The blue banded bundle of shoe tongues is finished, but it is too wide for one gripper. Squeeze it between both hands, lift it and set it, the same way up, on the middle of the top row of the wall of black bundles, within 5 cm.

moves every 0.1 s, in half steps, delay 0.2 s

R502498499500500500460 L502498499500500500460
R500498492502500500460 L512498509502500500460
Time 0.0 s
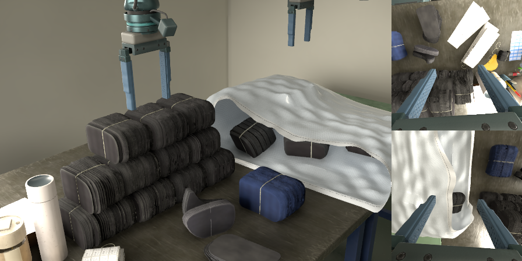C523 R578572592500600500430500429080e597509574 L475572461501600499430500429080e499509454

R497498479501500502460 L529498523501500502460
R493498461503500505460 L552498543503500505500
R490498446505500505460 L572498560505500505500
R488498438507500506460 L582496571507500506460
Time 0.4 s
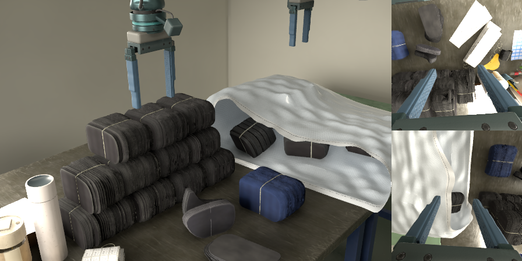C523 R577572588498600501430500429047e597509570 L480572466499600500430499429064e505509458

R486498437506500508467 L583496575508500508460
R484498437506500508500 L583496575509500506464
R484498437506500508500 L584496573507500506500
R486496437507500506500 L584496573507502506500
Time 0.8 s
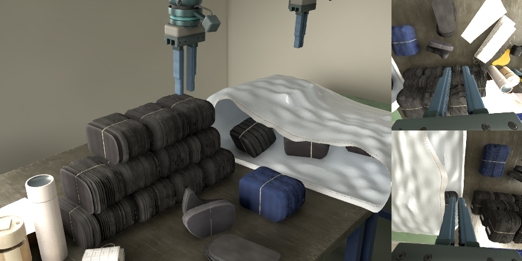C523 R573572575494600506430500429000e598509556 L497572481494600505430500429007e524509467

R486496437507500506500 L585496575507502506500
R484496437504500507500 L586496573507500506500
R484496437504500507500 L584496573507500506500
R486496437506500508500 L584494573509500506500
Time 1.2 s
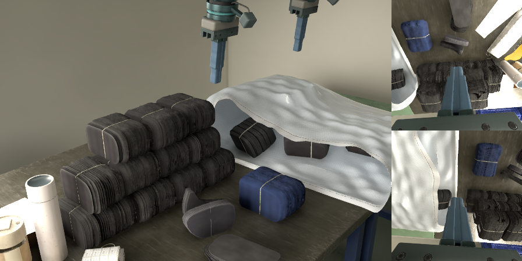C523 R570571562490599511430500429000e598509542 L514571496490599509430499429000e542509477

R486496437506500508500 L582494572509500506500
R488496444505500505500 L573494564507500506500
R490496457503500505500 L557496548505500503500
R494498474 L534498529
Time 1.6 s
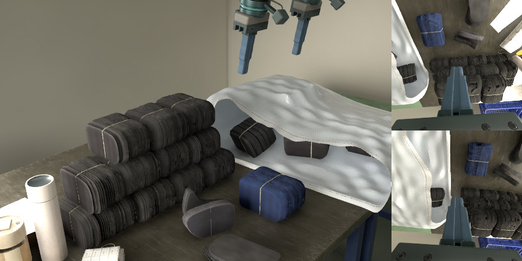C523 R566570549485598515430500429000e599509529 L531571511485598514430500429000e559509485

R499498487501500502500 L516498512502502500500
hold
hold
hold
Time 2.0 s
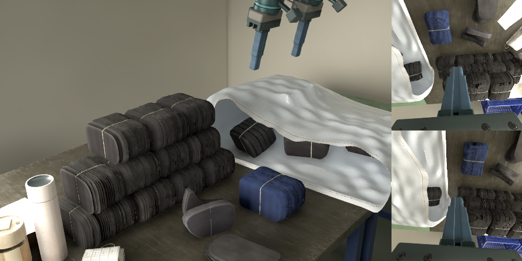C523 R566570546484597516430500429000e600509525 L535570515484597516429500429000e563509487

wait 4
R502500499 L502500499
R502504499 L502504499
R502510499e498512500 L502510499e502512500
R502520499e498520500 L502518499e502520500
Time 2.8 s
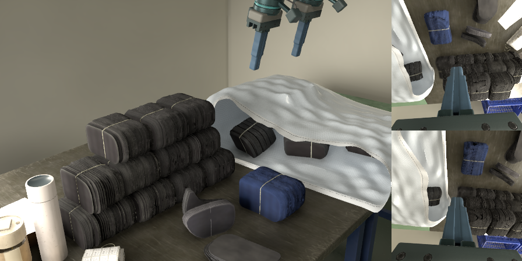C523 R566571546484597516430500429000e600510525 L535571515484597516429500429000e563510487

R502526499e498528500 L502526499e502528500
R502534500e498536501 L502534499e502536500
R502542500e498540501 L502542499e500540500
R502548499e496546501 L502548499e500546502
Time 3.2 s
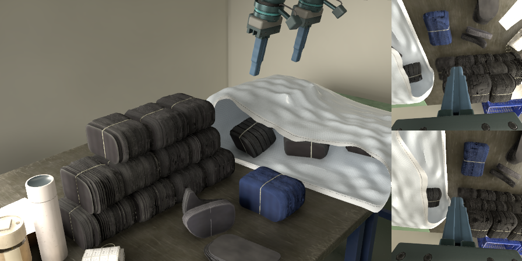C523 R566576546484597516430500429000e600515525 L535576515484597516429500429000e563515487

R502554499e495546503 L502554499e497546503
R502558499e493546504 L502558500e497546505
R502556500e495546503 L502556500e497546503
R502558499e496546501 L502556500e500546502
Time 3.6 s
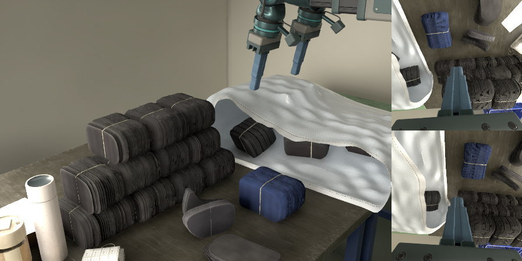C523 R566586546484598515430500429000e599525526 L535586515485598515429500429000e562525487

R502558499e496546501 L500558498e500546500
R500558498e496546501 L500556498e500546500
R500558500e496546501 L500556498e500546500
R502556499e498546501 L502556499e500546500
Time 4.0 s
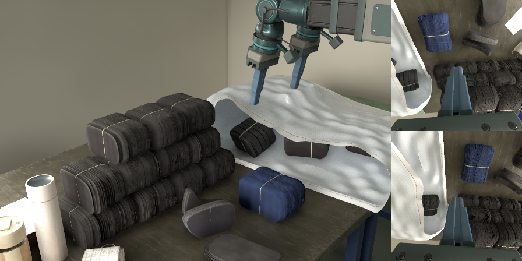C523 R566596546484598515430500429000e599535526 L535596515485598515429500429000e562535488

R502556499e498546500 L502556499e500546500
R502556499e498546501 L502556499e500546502
R502558500e496546501 L502556500e500546502
R502558500e498546501 L502558500e500546502
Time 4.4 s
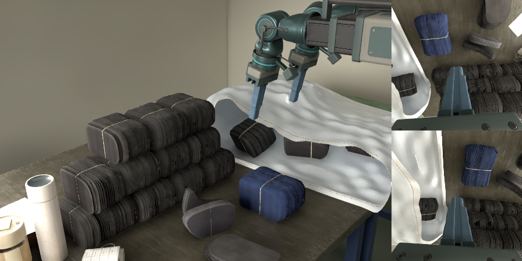C523 R566606546484598515430500429000e599545526 L535606515485598515429500429000e562545487

R502558499e496546501 L502558499e500546502
R500558498e496546501 L502558499e500546500
R500558498e496546501 L500558498e500546500
R502558500e498546501 L500558500e500546502
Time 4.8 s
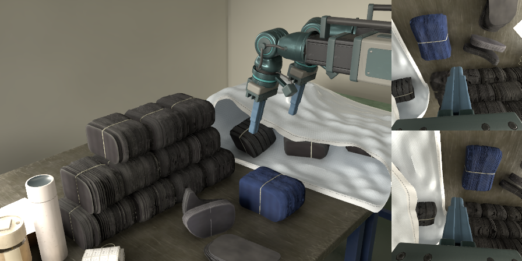C523 R566616546484598515430500429000e599555526 L535616515485598515429500429000e562555488

R502558499e498546501 L500558500e500546500
R502558499e498546501 L502556499e500546500
R502556499e498546500 L502556499e502546499
R502558500e498546501 L502556499e500546500
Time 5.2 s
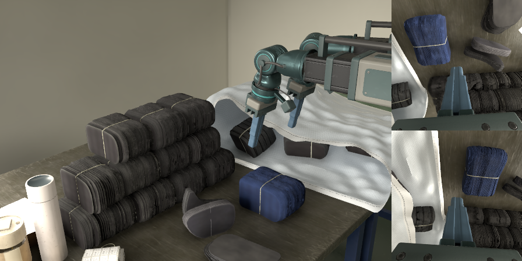C523 R566626546484598515430500429000e599565526 L535626515485598515429500429000e562565488

R500558500e496546501 L502558500e500546502
R500558500e496546501 L502558500e500546502
R502556499e498546500 L500556498e500546500
R502556499e498546500 L500556498e500546500
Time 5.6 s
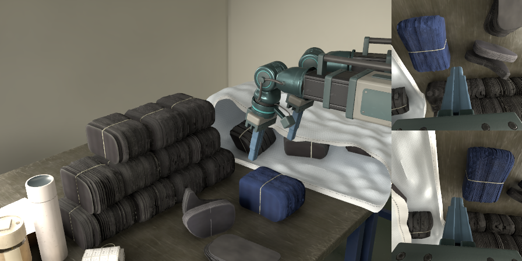C523 R566636546484598515430500429000e599575526 L535636515485598515429500429000e562575488

R502556499e498546501 L502556499e500546500
R500558500e496546501 L502556500e500546502
R502554500e498546501 L502554499e500546500
R502550499e500546498 L500548498e502546499
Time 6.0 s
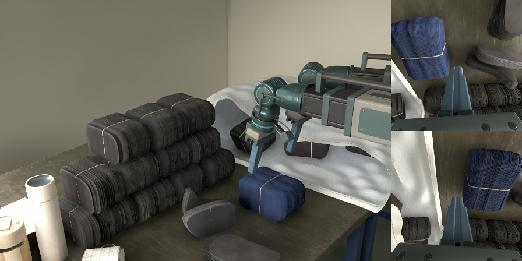C523 R566646546484598515430500429000e599585526 L535646515485598515429500429000e562585488

R502540499e503542497 L500540498e503542497
R500530498e499530498 L502528500e502530499
R500516500e498518500 L502516500e502518500
R500508500e498508501 L502506499e500508500
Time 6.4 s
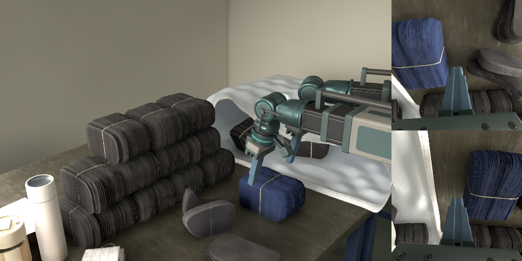C523 R566654546484597516430500429000e600593525 L535654515484597516429500429000e563593487

hold
R502498499
hold
hold
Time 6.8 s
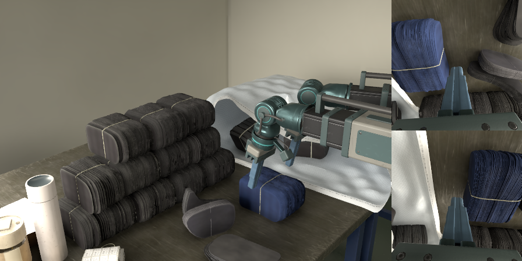C523 R566655546484597516430500429000e600594525 L535655515484597516429500429000e563594487

hold
R500504500 L502504500
R502518500e498520501 L502518500e500520502
R502536500e498534501 L500536500e500534502
R502548499e498546501 L500548498e500546502
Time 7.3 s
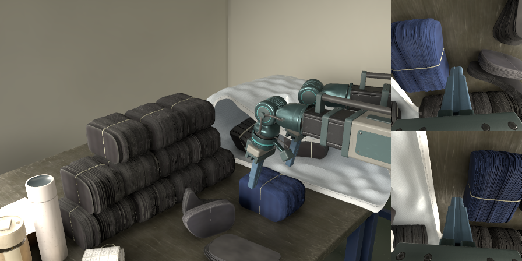C523 R566656546483597516430500429000e600596525 L535656515484597516429500429000e563596487

R500550498e496548501 L500550498e500548500
R500542498e498544500 L502542499e502544500
R500528500e498528500 L502528500e502528500
hold
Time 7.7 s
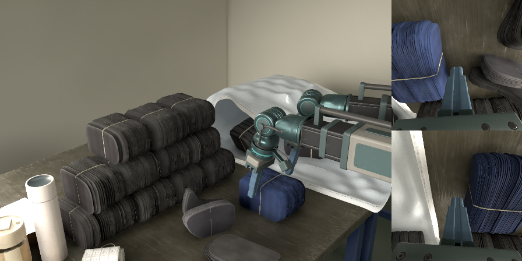C523 R566665546484597516430500429000e600606525 L535666515484598516429500429000e563606487

hold
hold
R502498499
hold
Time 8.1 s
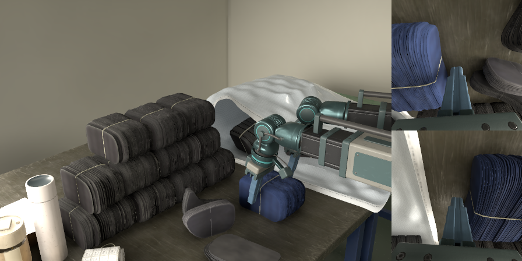C523 R566668546484597516430500429000e600607525 L535668515484597516429500429000e563607487

R497500495498500501500 L505498503502500499500
R487498487493498504500 L515498514508500494500
R480498479492496508500 L524498522510502492500
R480498479491496510500 L526498522509502490500
R484496480491496510500 L522496520508502492500
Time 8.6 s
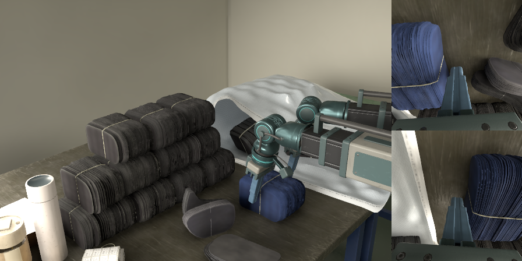C523 R564668545482597514430497429000e599607526 L536668516486597518429503430000e563607487

R486496482492498508500 L519496517508502492500
R482496479492498508500 L521496517508504492500
R478496479492496508500 L524496520508504492500
R477496476492496508500 L526494522510504492500
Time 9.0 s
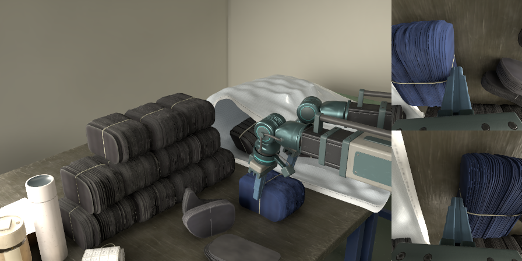C523 R561667541476597508432489428000e600607526 L540667520492597523429511431000e563607487

R477496476492498508500 L526494522
R477496476492498508500 L524496522508502494500
R481496477492496508500 L522496520508502492500
R482496479 L521494517
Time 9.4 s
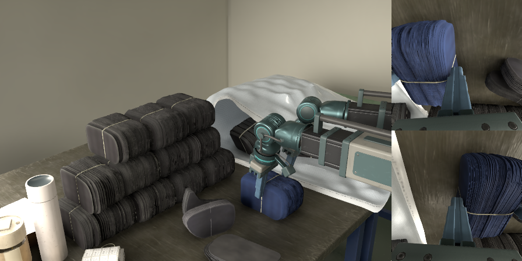C523 R560667540475597506432487428000e600607526 L541667521494596526428514432000e563607487

hold
hold
hold
R491496488
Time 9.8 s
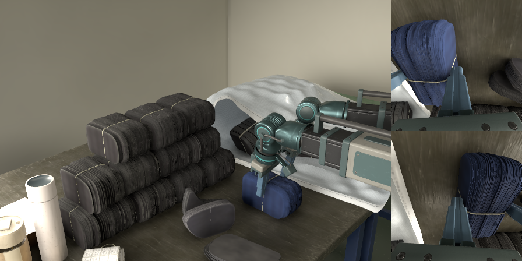C523 R559667539473596504433485427000e599607526 L543667522496596527428516432000e563607487

hold
R492490490e500494500 L510490509e500494502
R492482490e500484500 L508482508e500484502
R494472490e500476500 L509472506e500476500
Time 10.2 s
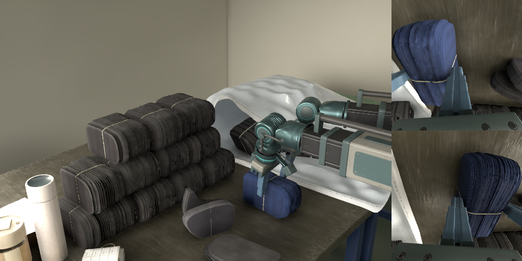C523 R558667538472596503434484427000e599606526 L543667523496596528428517432000e563606488

R494466490e500468500 L509466506e502468500
R494458492e500462500 L509458506e502462500
R494450492e502458500 L509450506e502458499
R494442492e504454499 L509442506e503454495
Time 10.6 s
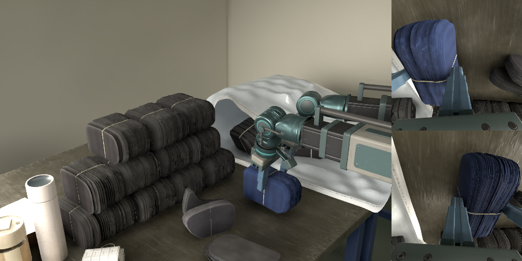C523 R558660538472596503434483427000e599600526 L543660523496596528428517432000e563600488

R494436492e509454498 L509436504e504454493
R494436492e506454499 L509438504e503454495
R496442491e502454499 L509442506e502454499
R496440493e500454498 L509440506e502454500
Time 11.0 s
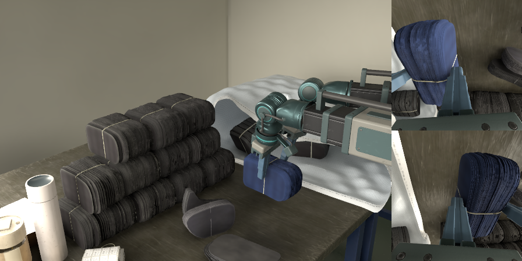C523 R558650538470595503434482427000e600590526 L543650523496595530428518433000e563590487

R494440492e500454498 L509442506e502454500
R494440492e500454500 L509442504e502454500
R494438490e502454499 L509438506e500454498
R494438490e502454499 L509438506e500454498
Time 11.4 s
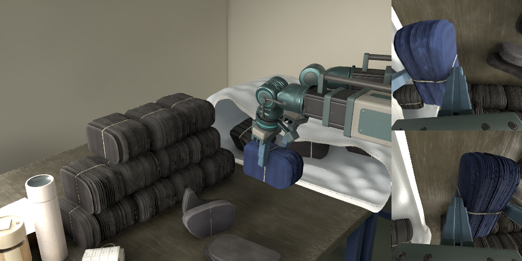C523 R558641538471596503434482427000e600583526 L543641523496596529428518433000e563583487

R494438490e502454499 L509438506e500454498
R494442492e498454500 L509442506e502454500
R494442492e498454500 L509442506e502454500
R494440490e500454498 L509442504e502454500
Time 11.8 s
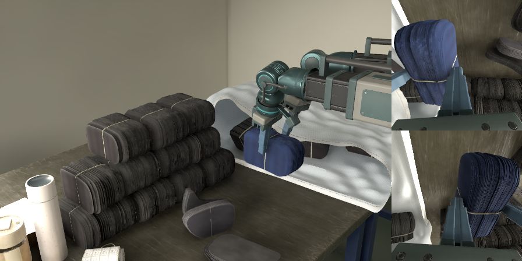C523 R558630538471596503434482427000e600570526 L543630523496595530428518433000e563570487

R496440491e502454499 L509440504e500454498
R496440491e502454499 L509440504e500454498
R494440492e500454500 L509442506e500454500
R494440492e500454498 L507440506e500454498
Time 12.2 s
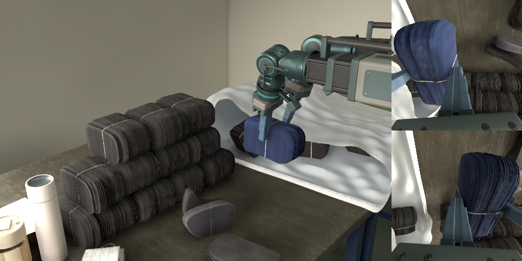C523 R558620538471596503434482427000e600560526 L543620523497595529428518433000e563560487

R494440492e500454498 L509440506e500454500
R496440491e502454499 L509440504e502454499
R496440491e502454499 L509440504e502454499
R496440491e500454498 L509440506e500454500
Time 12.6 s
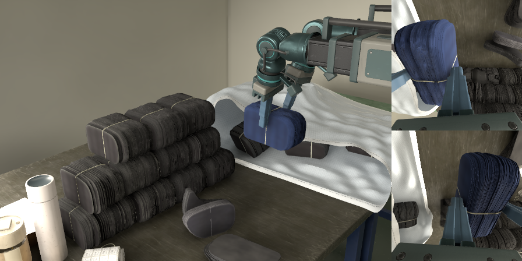C523 R558610538471596503434482427000e600550526 L543610523497595530428518433000e563550487

R494440492e500454500 L509440506e500454500
R494440492e500454500 L509440504e502454500
R494440492e500454500 L509440504e502454500
R496442491e500454498 L509444506e500454502
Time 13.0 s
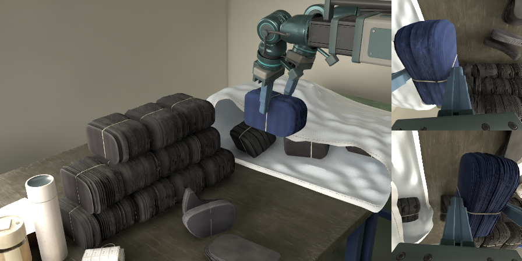C523 R558600538471596503434482427000e600540526 L543600523497595529428518433000e563540487

R496448491e496454499 L509448506e499454504
R494456490e494458501 L509456504e499458506
R494468492e494470501 L509468504e499470504
R494480492e498484500 L509480506e500484502
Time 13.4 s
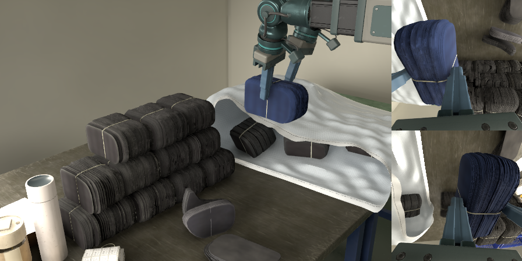C523 R558592538472596503434483427000e600533526 L543592523497596528428517433000e563533487

hold
hold
R496498491
hold
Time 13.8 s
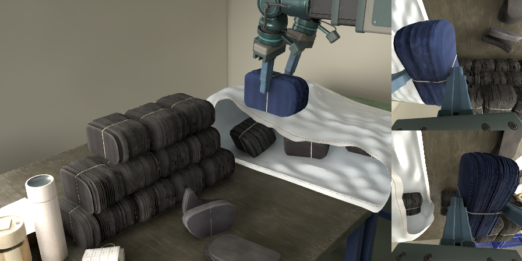C523 R558588538472596503434483427000e599528526 L543588523497596528428517432000e563528488

hold
R474496496 L488496509
R450496503497500503500 L463498516
R420498510 L433498523
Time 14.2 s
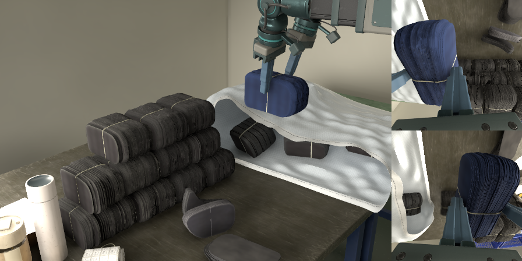C523 R557588538472596503434483427000e598528526 L542588523496596528428517432000e562528488

R400498514 L416498528502502499500
R390498515 L405498529
R390498515 L405498529
R390496515 L405496529
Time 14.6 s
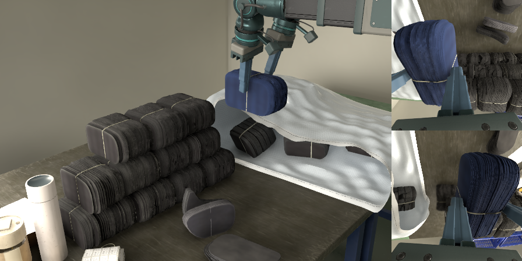C523 R539588543472596503433483428000e581528531 L524588528497596528428517433000e546528493

R390496515 L403496529
R390496515 L405496529502502499500
R390496515 L405496529
R390496515 L405496529502502499500
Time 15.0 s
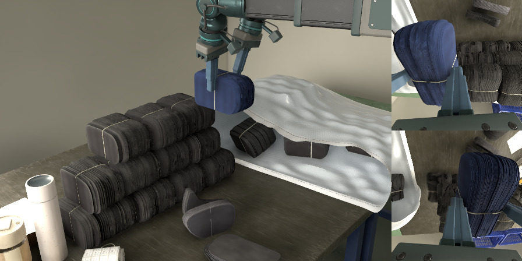C523 R518589548472596503433483427000e560528536 L503589533497596528428517433000e525528499

R390496513499500504500 L404496531
R390496513 L404496531
R390496515 L404496531502502499500
R390496515497500503500 L404496531
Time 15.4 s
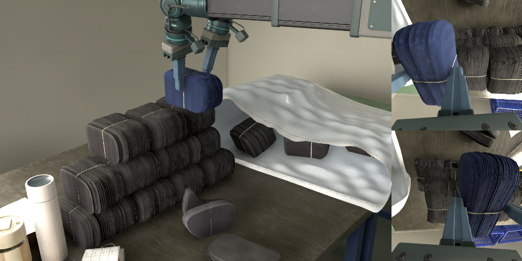C523 R496589552472596503433483428000e539528541 L482589537497596528428517433000e504528505

R394496514 L409496530
R411496510 L426496526
R434494503 L450494519
R462494495 L478494513
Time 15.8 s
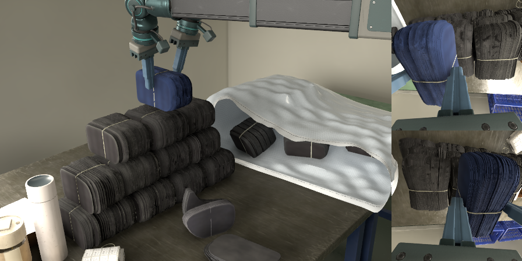C523 R476589557472596503433483428000e519528547 L461589542497596528427517433000e485528511

R483494492
hold
L511494507502502499500
hold
L511496507
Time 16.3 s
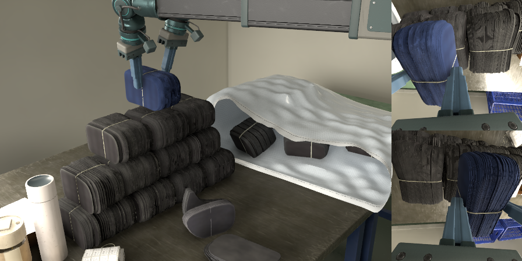C523 R472589558472596503433483428000e514528548 L457589543497596528428517433000e481528511

R496504489e497510495 L511504507e503510505
R496520489e497524495 L512520509e503524505
R496530491e497536497 L510530509e501536504
R494528490e495532497 L510528509e501532504
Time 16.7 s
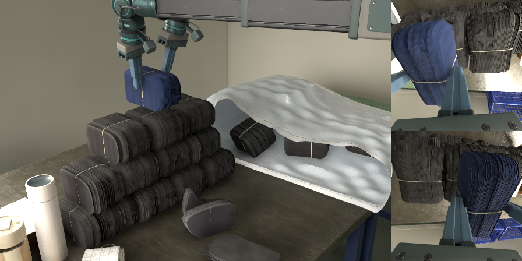C523 R472590558472596503433483428000e515530547 L457590543497596528427518433000e481530511

Re495516497 L511512507e501516504
hold
R496494489
hold
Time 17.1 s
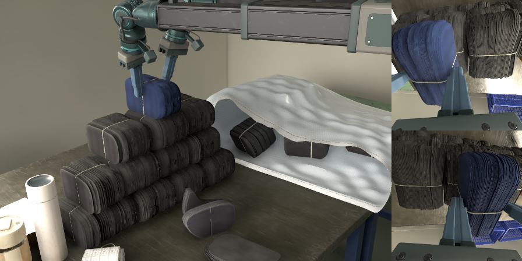C523 R472595558472596503433483428000e515535548 L457595543497596528427518433000e481535511

hold
R509498504503502497500 L497498493497500503500
R523500518510504492500 L484500480491498510500
R532502528513504489500 L472502469487496513500
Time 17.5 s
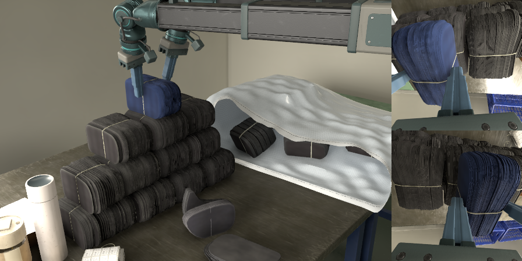C523 R472595558473596504432484428000e514535547 L457595543496596527427516433000e481535511

R536500529513504487500 L472500469487496513500
R536500523511504488500 L479500468489496512500
R537498511509504490500 L490498465489498510500
R545498490506502493500 L510496455494498507500
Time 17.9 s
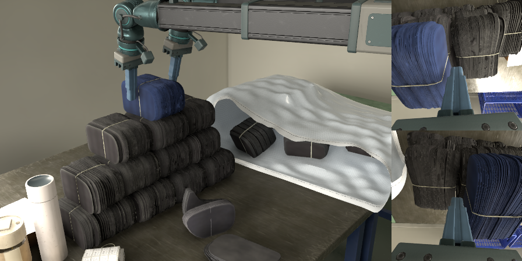C523 R479596564481597513429496429000e515535547 L451596536487597519428504430000e481535511

R556496470 L531496446
R571496449 L553496432
R581496437500500500540 L565496423500500500540
R586498432500500500540 L571498416500500500540
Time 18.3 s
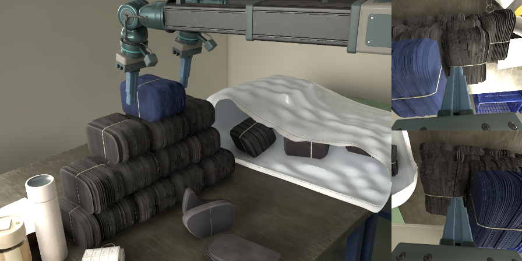C523 R488596560484597516429500430000e521535543 L455596527484597516429500430000e485535505

R588498430500500500540 L571498414500500500540
R586498430500500500540 L571498414498500500540
R584496431500500500540 L571496416498500500540
R571498441500500500540 L560496430500500500540
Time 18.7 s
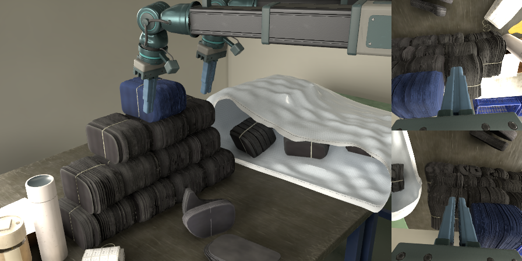C523 R507596544484597516429500430020e542535527 L470596508484597516429500430006e503535485

R554498455500500500540 L545498447500500500540
R528500476498500500531 L525500473500500500540
L510500492498500500531
hold
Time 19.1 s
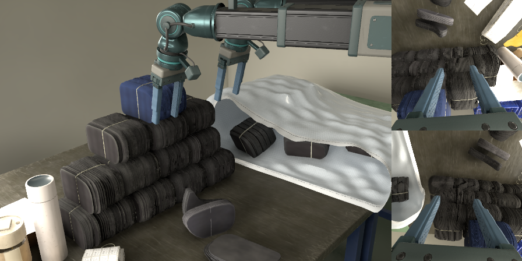C523 R518596535484597516429500430078e554535519 L480596496484597516429500430063e512535475

R502498500 L502498500
R504498499
hold
hold
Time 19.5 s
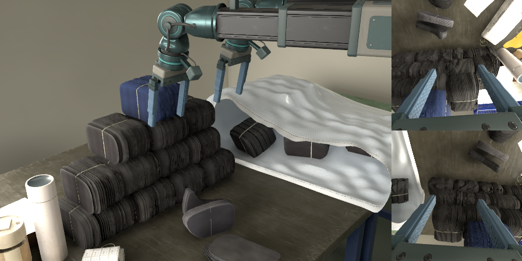C523 R518596535484597516429500430080e553535519 L480596496484598516429500430080e512535475

hold
hold
hold
hold
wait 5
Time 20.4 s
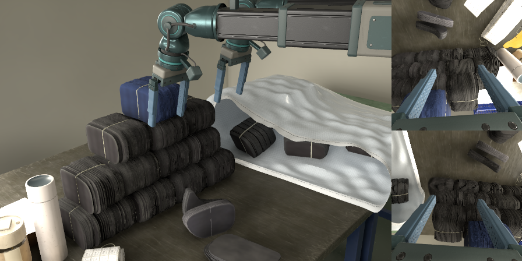C523 R518596535484597516429500430080e554535519 L480596496484598516429500430080e512535475

hold
hold
hold
hold
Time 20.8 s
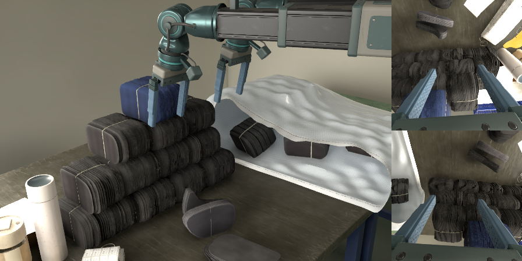C523 R518596535484597516429500430080e554535519 L480596496484598516429500430080e512535475

done
